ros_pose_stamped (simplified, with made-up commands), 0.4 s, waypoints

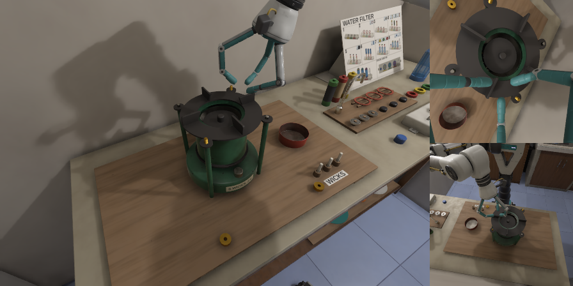R 566 8 1048, 20 34 -92, 98 -4 20, 36, tips 0 -24 167, 21 12 168, -21 12 167. Camera 182 271 1322, 65 -32 -69, -48 -88 -5
pose: {position: {x: 0.5664, y: 0.0083, z: 1.0478}, orientation: {x: -0.693, y: -0.692, z: -0.196, w: 0.049}}
gripper: {position: 0.0357}
thumb: {thumb_x: 0.0000, thumb_y: -0.0240, thumb_z: 0.1670}
index: {index_x: 0.0213, index_y: 0.0119, index_z: 0.1678}
middle: {middle_x: -0.0212, middle_y: 0.0120, middle_z: 0.1674}

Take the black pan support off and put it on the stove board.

pose: {position: {x: 0.5658, y: 0.0086, z: 1.0291}, orientation: {x: -0.694, y: -0.691, z: -0.196, w: 0.049}}
gripper: {position: 0.0263}
thumb: {thumb_x: 0.0000, thumb_y: -0.0192, thumb_z: 0.1677}
index: {index_x: 0.0159, index_y: 0.0098, index_z: 0.1678}
middle: {middle_x: -0.0170, middle_y: 0.0099, middle_z: 0.1674}
